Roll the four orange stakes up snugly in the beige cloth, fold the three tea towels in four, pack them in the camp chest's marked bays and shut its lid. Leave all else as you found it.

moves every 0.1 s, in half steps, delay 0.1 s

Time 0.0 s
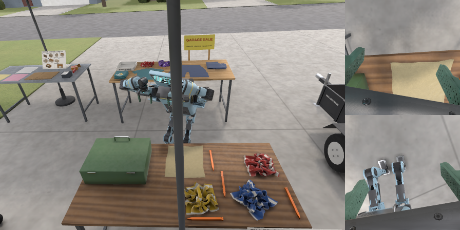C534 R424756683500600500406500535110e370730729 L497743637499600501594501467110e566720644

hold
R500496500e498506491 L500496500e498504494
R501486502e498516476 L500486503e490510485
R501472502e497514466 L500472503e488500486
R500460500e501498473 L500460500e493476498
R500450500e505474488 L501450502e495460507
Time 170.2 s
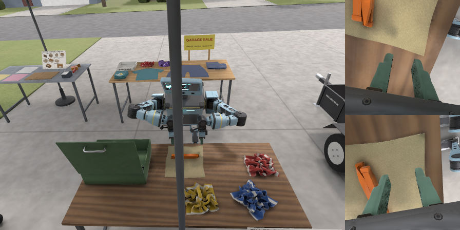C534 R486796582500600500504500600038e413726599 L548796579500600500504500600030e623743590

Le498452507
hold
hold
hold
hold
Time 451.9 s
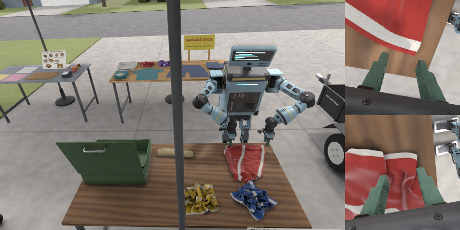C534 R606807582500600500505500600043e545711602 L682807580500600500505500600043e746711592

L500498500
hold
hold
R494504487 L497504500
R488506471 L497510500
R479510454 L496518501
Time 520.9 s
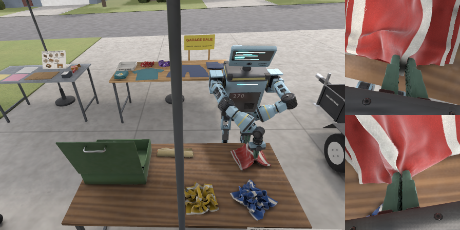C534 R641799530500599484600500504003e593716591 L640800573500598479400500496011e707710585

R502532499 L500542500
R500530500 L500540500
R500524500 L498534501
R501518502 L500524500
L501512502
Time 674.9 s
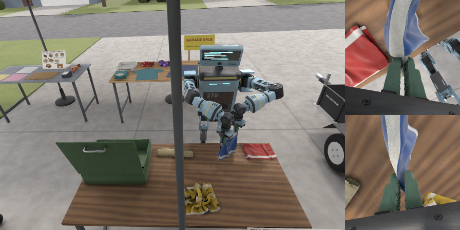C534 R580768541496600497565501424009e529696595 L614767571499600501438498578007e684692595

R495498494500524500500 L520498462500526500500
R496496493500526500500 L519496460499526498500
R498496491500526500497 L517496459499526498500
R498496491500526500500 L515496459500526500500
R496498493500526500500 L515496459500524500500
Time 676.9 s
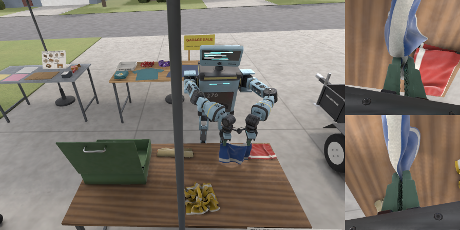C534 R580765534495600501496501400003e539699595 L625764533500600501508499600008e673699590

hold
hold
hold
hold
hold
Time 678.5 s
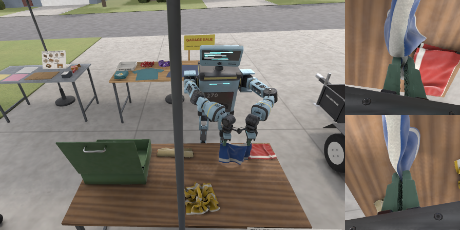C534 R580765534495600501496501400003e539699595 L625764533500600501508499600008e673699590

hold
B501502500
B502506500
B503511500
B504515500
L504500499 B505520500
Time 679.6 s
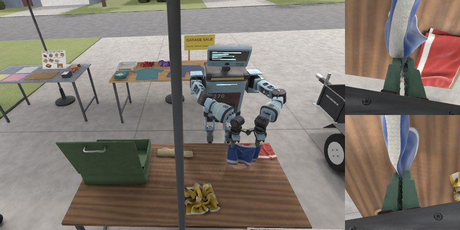C534 R596765528495600501496501400003e554699590 L640764528500600501508499600008e689699585

B510537500
B511537500
B511537500
B510536500
B510535500
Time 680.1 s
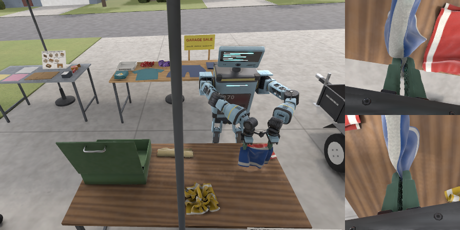C534 R615765522495600501496501400003e574699583 L660764521500600501508499600008e708699578

B510534500
B509531500
B508528500
B507524499
B505520499
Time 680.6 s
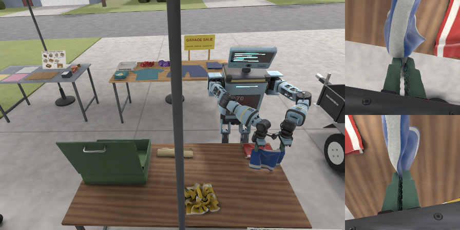C534 R634765515495600501496501400003e594699576 L679764514500600501508499600008e728699571

B504515500
R498500501 B503511500
B502507500
hold
hold
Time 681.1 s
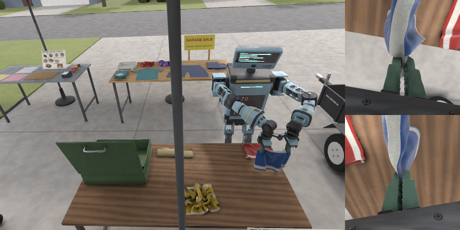C534 R641765513495600501495501400003e599699575 L685764512500600501508499600008e733699570

hold
hold
hold
hold
R498510501 L500512500
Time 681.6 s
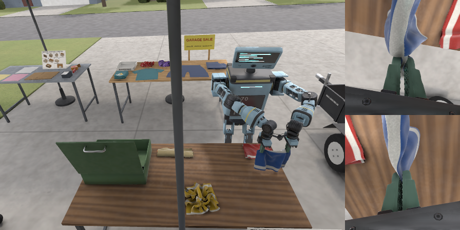C534 R640765513495600501495501400003e599699575 L685764512500600501508499600008e733699570

R497524500 L497524500
R494538500 L496538501
R494546500 L494546500
R494552500 L494552500
R494552502 L494554502
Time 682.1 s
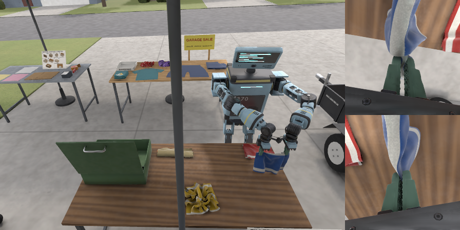C534 R639774513495600501495501400003e599705574 L684773512500600502508498600008e731705569

R495548507 L495548507
R497540515497500500500 L497540515
R499528530 L499530530497500500500
R500520543497500500500 L502522543496500501500
R500514550497500500500 L502514548496500501500
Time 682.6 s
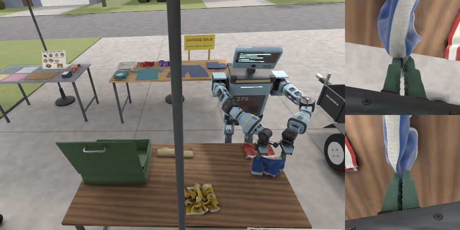C534 R638784517495600500496499400003e595707574 L683784516501600501508499600008e733709570

R502514551496500501500 L502514551496500501500
R502510551496500501500 L502512551496500501500
R502508551496500498500 L502508551496500501500
R500506552496500498500 L502506551496500501500
R500506552496500501500 L502506551494500500500e525488510
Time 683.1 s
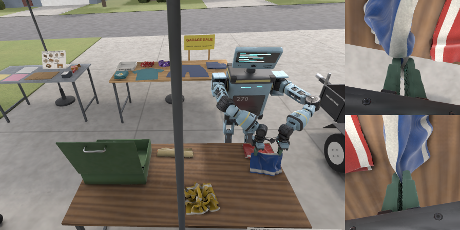C534 R639788532495600495496495400003e584701574 L683787531500600495508505600008e745707573

R500506552496500501500 L503506550e522488510
R502504548496500501500 L502504548496500501500e521492509
R501506541497502500500 L501506541
R502504530 L501504528497500500500
L502500514
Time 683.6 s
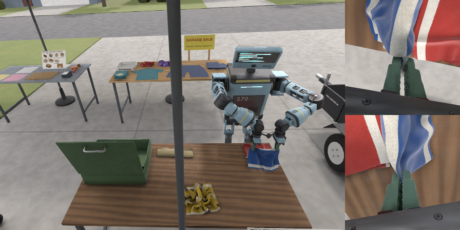C534 R640789544495599491495490401003e581697575 L684789544499600492508508599008e750705575

R500500506
hold
R500500500
hold
hold
R502500499498500501500
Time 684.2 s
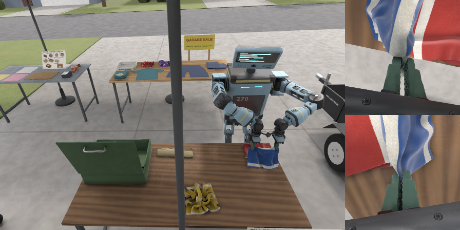C534 R640789546495599491495491401003e581697575 L684789545500600491508509599008e750705575

R502498499
hold
hold
hold
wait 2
Re486522499
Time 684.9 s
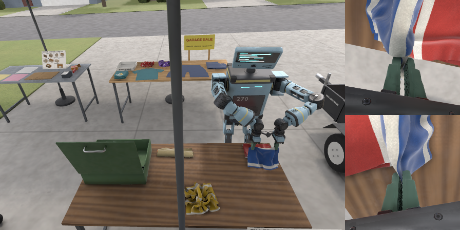C534 R640789545494599490495490401003e581696575 L684789545500600491508509599008e750705575

Re476540500
R500500500e476544500
R502498499499500498500e479544503
R509504513499496498500e474580507 L501502507
R507504520496498498500e466624519 L502504517497502500500
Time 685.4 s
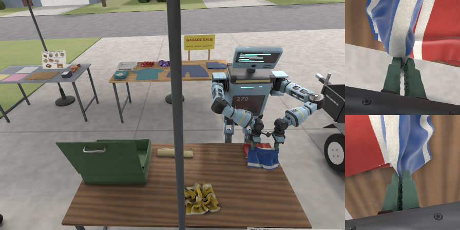C534 R641789546495599490497490401003e575710575 L684789545500600491508509599008e750705575

R497512527494502500500e468628527 L503512531494502500500
R496512535490502501500e479616534 L502512543493500501500
R502514546490500501500e491612539 L503514547491500502500
R503518547490500501500e498604544 L505518549490500501500
R502518546490502501500e502588546 L502520546492500499500
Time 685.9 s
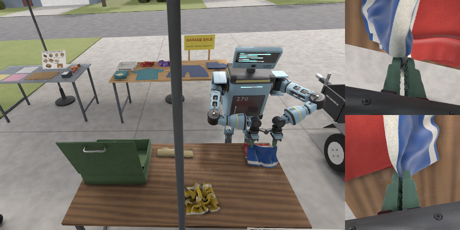C534 R640793557494598483496483402003e569742585 L685792556499599484508516598008e754707577

R502522546490502501500e504574544 L501522544492500499500
R504528544492500499500e505566543 L501526544493502501500
R502528543492500499500e504560541 L502528543493500501500
R501526541492500499500e504554541 L502530543492500499500
R501528541493500501500e504550544 L501530541490500501500
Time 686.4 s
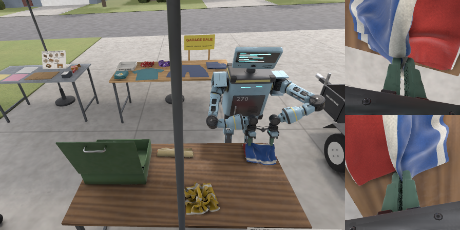C534 R641799567494597476496476403003e570757594 L686799566499597477508523597007e755711578

R503530540493500501500e504542541 L500530540491500502500
R504534539492500499500e502538543 L501532541493500501500
R503536540493500501500e500538543 L503534540494502500500
R501532538493500501500e501534541 L501534538494500500500
R502528533494500500500e500528537 L502528533494500500500
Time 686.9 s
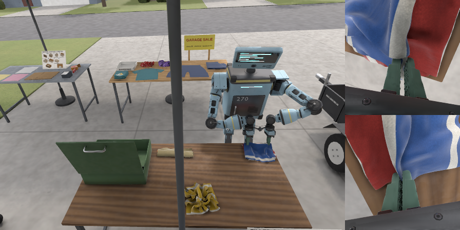C534 R642809579494595469496468405003e571771608 L686808578499595470508530595007e754722579

R500522524494500500500e499520530 L501520526496500501500
R500512513 L500512513
L500506506
R501502502
hold
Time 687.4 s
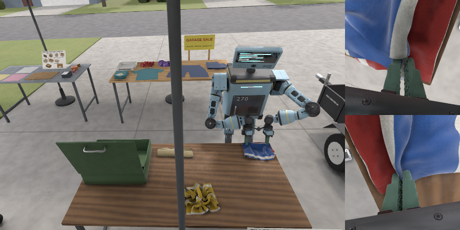C534 R642812583494594466496466406003e571773612 L686811582498595468508532594007e753726580

R500500500
hold
hold
hold
R499500498
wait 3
R501504510503502500500 L502506509
R503510519504502502500 L502512517502500499500
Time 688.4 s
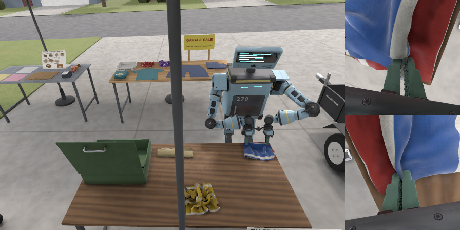C534 R642812583494594467496466406003e571773613 L686811582498595468508532594007e753726580

R502508514 L502508514
hold
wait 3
R501500502
R501502502502500499500
hold
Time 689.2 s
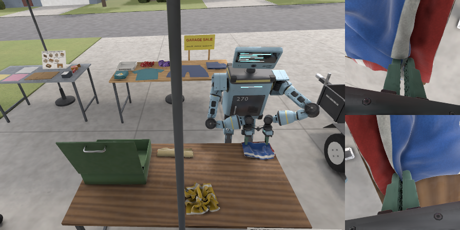C534 R642813585493595468496468405003e571774613 L686813584499595468508532595007e753728580

R498500501
hold
hold
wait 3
R501500502501498502527 L500500503503500500525
R501500504503494503500 L500500506
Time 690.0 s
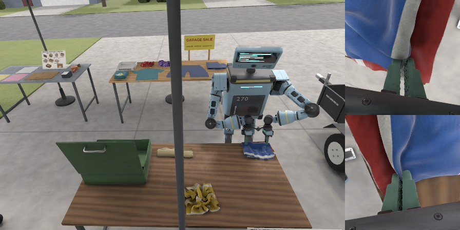C534 R642813586493595469496469405007e571774613 L686813585499595469508531595015e753727580

R502500511505490503500 L501500510506500500500
R500498518510486502500 L500498518511500501500
R501494526514482504500 L501494526516500500500
R501492528517480504500 L499492530516500500500
R502486524517476504500 L500486524514500498500
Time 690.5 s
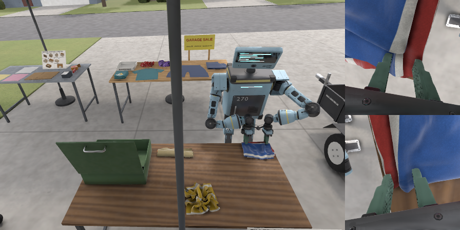C534 R642812591494597478511479403030e571774612 L687812590499598479508521597032e754726580

R500478516514474504500 L500478516513500500500
R499472508511474504500 L501472507511500498500
R500470503511474504500e501478467 L501470502510500499500e503468495
R498466494511472504500e497462453 L500466494508500501500
R495462488510472505500e491452447 L498462489508500501500
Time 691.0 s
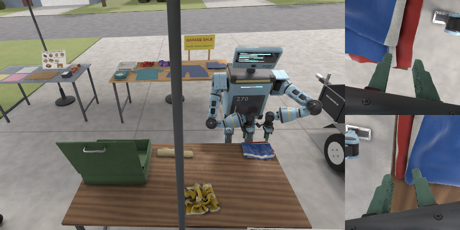C534 R642805593495599488535491407030e571768605 L687804592499599489508511599032e755719579

R489460478507472502500e485438442 L496458477507500499500
R485458468506470500500e476428441 L495456467
R484456463504470502500e477430449 L494454463504500499500
R484454463505472503500e479428454 L495454460
R484454463507472502500e480428462 L496454461503498500500
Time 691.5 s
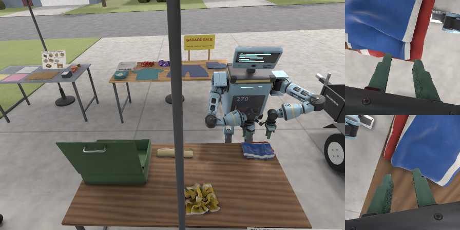C534 R639793585495600492559497420030e566750590 L685792583500600494509506599032e756709578

R483454462506470500500e479426466 L494454463503498500500
R484454463504470502500e481438474 L494454463504500499500
R484454463504472502500e486452483 L493454461504500499500
R486452462504472502500 L496452461504500499500
R484454463504470502500e487448485 L496454461
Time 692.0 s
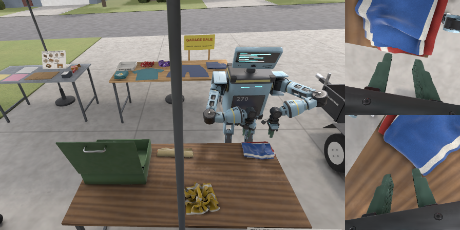C534 R635780574496600496579501439030e561734584 L684779573500600497508503600032e756700579

R483454462504470502500e486438483 L496454461503500500500
R483454462506472500500e488446489 L494454463503500500500
R486454462506472500500 L494454463503500500500
R486456465504472502500 L496456464504500499500
R488464471504476502500 L495464470
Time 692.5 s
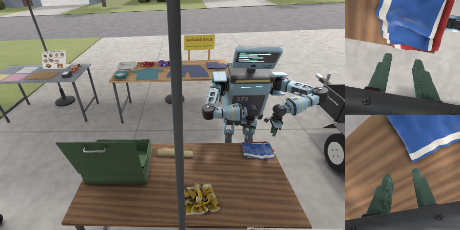C534 R630767564496600500593504463030e559721581 L683767563500600500508500600032e755694579

R492474478503484500500 L496474480
R495486488500492500500 L498486489
L499496496500500500500
L500500500
hold
hold
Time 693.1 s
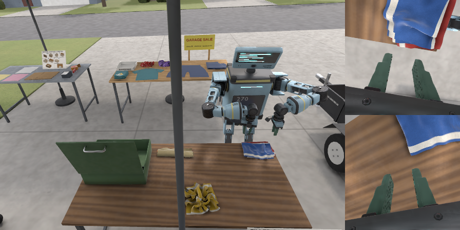C534 R629764562495600500595504470030e558719581 L682763560500600501508499600032e754693578

hold
R500494487498484504516e506484495 L511494501500500500513
R502488475497468505500e511460491 L521488500
R504484470495464507500e513458491 L526484499
R504484470495464507500e515472493 L526486499500498500500
R501484470495464507500 L523486499
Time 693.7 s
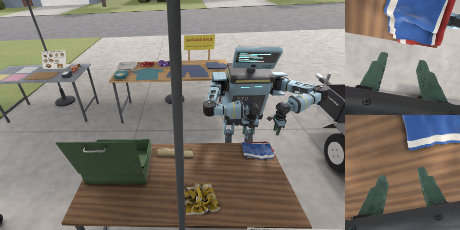C534 R629761557492600497599507488046e560713580 L686761560500600501508499600045e758692581

R501484470495464507500 L523484499
R504484470495462507500 L523484499
R504484470495462507500 L526484499
R504484470495464507500 L526486499
R504484470494464505500 L523484499500498500500
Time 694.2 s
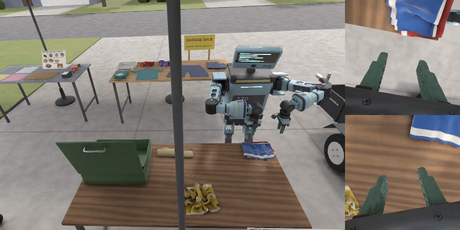C534 R630757548488599489596515525046e564707578 L693756560500600501507499600045e764690586

R504484470494464505500 L523484499
R502484469495464507500 L523484499
R504484470495464507500 L524486498
R504484470495464507500 L526486499
R505484469495464507500 L524484500500498500500
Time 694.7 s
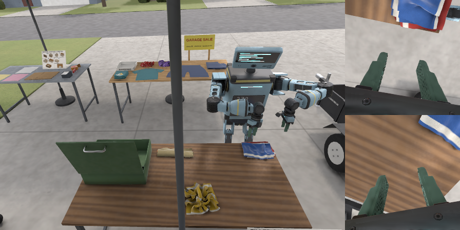C534 R631752540487597480581522555046e566703577 L699752559500600501507499600045e770689590

R505484469495462507500 L523484499
R504484470495462507500 L523484499
R504484470495464507500 L524484498
R504482470495464507500 L524486498
R507484471495464507500 L526486499
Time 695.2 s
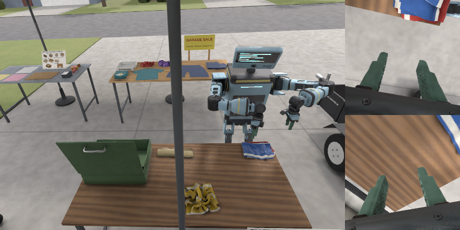C534 R632748533489596473558528576046e567701577 L705748559500600500506500600045e773689593

R507484471495464507500 L524484500500498500500
R504484470495464507500 L523484499e511490516
R504482470494462505500 L523484499
R504484470495462507500 L524484498
R507484471495464507500 L526486499
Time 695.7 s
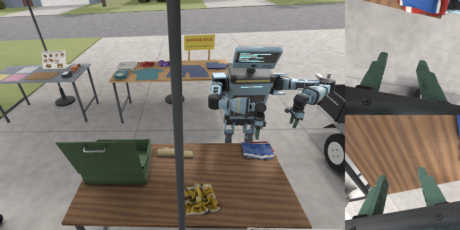C534 R633743524494594465524535591046e568697577 L712744559500600500505500600045e778688599

R506486474497466505500 L523486499
R504490483497478503500 L513492500
L503496500
hold
L500500500
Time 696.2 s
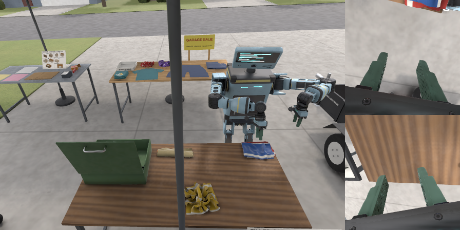C534 R634741519498593462504538593046e568697577 L716741559500600500505500600045e780688601

hold
B500497500
B500491500
B500484500
B500478500
